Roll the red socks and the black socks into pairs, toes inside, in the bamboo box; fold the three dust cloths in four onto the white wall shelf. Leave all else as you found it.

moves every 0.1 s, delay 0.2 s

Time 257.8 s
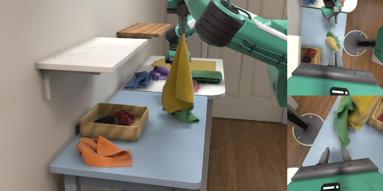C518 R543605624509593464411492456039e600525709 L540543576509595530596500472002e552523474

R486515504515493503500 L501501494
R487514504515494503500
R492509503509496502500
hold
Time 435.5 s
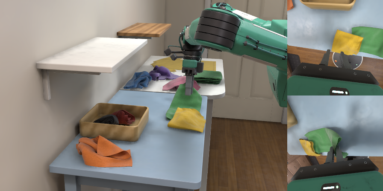C518 R554613621491595470528531591008e605532715 L544597552497600493530507595033e553528468

R496484483513500496500 L492500466512500496500
R496484482512500496500 L493502468509500497500
R496486483512500496500 L493504469508500497500
R495488483512500496500 L493505469508500497503
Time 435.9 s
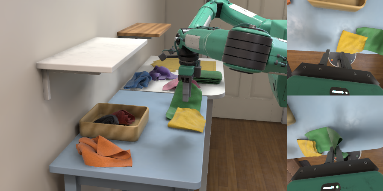C518 R553607614496599486529514595008e594522701 L541597539502600509530491595037e567537446

R495491482512500497500e478483459 L493507468508500498500
R496493482512500497500e480485457 L494509468508500498500
R497497484513500496500 L494512469507500498500
R496500485513500496500 L494514469507500498503
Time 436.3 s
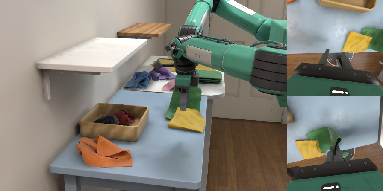C518 R550603606502600507529493595008e585514684 L537601524506597522529477593040e580546433

R496502485513500496500 L494515470508500497500
R496504484513500496500 L495514472507500497500
R497505484514500496500 L497509482504500499500
R497506486514500496500
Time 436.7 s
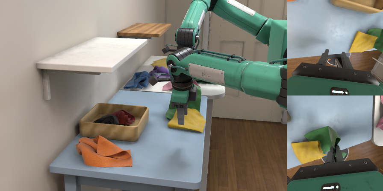C518 R548604599508596526528473592008e578513666 L534608511510594532528466590043e592552426

R497507487513500496500 L501499501500500500500
R496507487513500496500
R497507487513500496500e490510455
R498508487513500496500
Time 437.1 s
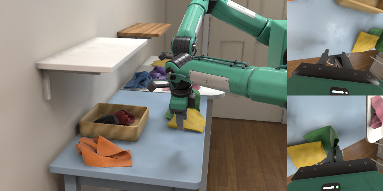C518 R546606594513589543526455585008e572516647 L534608511510594533528466590043e593553425

R497509488512500497500 L502499501
R497511489512500497500
R497512489512499496500
R498512490512499496500
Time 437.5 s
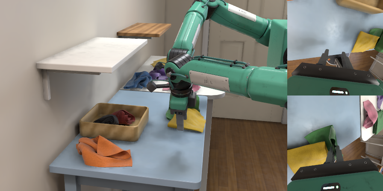C518 R544610588518579559524439575008e569522630 L534608511510594533528466590043e593553425

R499506494508500498500
R501501498
hold
hold
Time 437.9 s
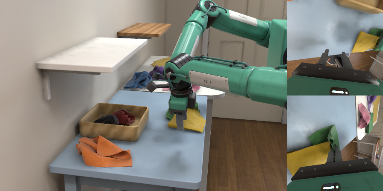C518 R543614585521571568521429567003e568528621 L534608510510594533528466590043e593553425

hold
hold
R501499502 L501499501
R501499503 L501498502
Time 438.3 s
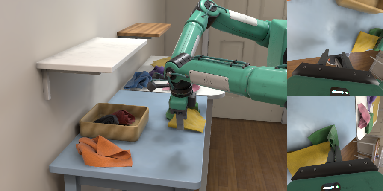C518 R543614585520571568521429568003e568528621 L534608511510594533528466590043e593553425

L501498503
hold
hold
hold
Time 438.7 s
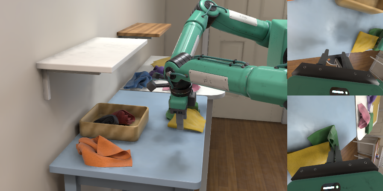C518 R543614585520571568521429568003e568528621 L534608511510594533528466590043e592552426

R501498499501500499500
R500497496502500499500
R500496495503500499500
R500496495503500499511 L501499500
R501496498
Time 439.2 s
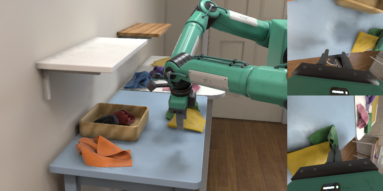C518 R543612584521568570520427565003e569529619 L534608511510594533528466590043e592553426

R501496502501500500513
R501495502
R500495499
R499491491497500501500
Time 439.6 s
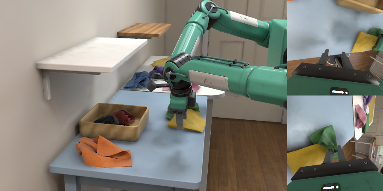C518 R543611583522567571520426564018e569529617 L534608511510594533528466590043e592553426

R497487485494500502500
R497485486492500503500e504490500
R498485491491500503505
R500483498488500504500
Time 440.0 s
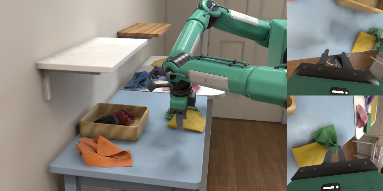C518 R541606578520574565522432570018e570526617 L534608511510594533528466590043e592553426

R501481504485500505503
R503480507484500505500
R505480509483500505503
R505483511483500505500
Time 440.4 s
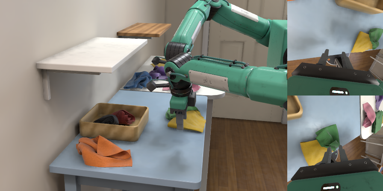C518 R541600579515585550525448582025e571517629 L534608511510594533528466590043e592553426

R506488513484501505503
R506495516485501505500e508492545
R507499520485500505503e510495548
R509503525485500505500e511500552
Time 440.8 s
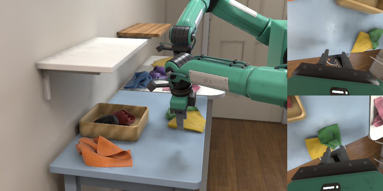C518 R543595585507596526528473592034e574511649 L534608511510594533528466590043e592553426

R510505529485500504504
R510507531486500504500
R509508529487500504503
R508510527489500504500
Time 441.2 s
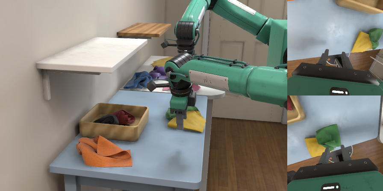C518 R547598595502600507529493595038e580513673 L534608511510594533528466590043e592553425

R508512525492500503503
R508516524493500502500e514513531
R506518521494500501500
R504512514496500501500
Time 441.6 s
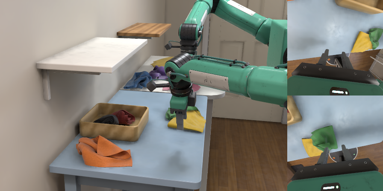C518 R550603606497600493529507596044e587518691 L534608511510594533528466590043e593553425

hold
hold
hold
R500502498 L505500515499500501500e489492507
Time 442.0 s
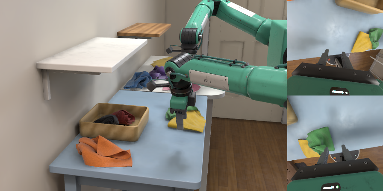C518 R551606609497599489529511595044e589520695 L534608511510594533528466590043e593553425

R500505496 L508501530497501501500e478490512
R499507496499500500500 L509502536496502501500
R499506496 L509504533497502501500
R500507494499499501500 L508504531497501502500
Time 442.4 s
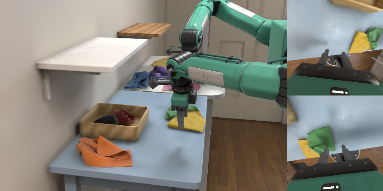C518 R550608608497599489529511595044e588521694 L537609521510595529530469590043e585550429

R500506494499499501500 L508503529497501502500
R500506495 L508503527497501501500
R500506495499500500500 L508504526497502501500e476492520
R500507495 L507505524497502501500
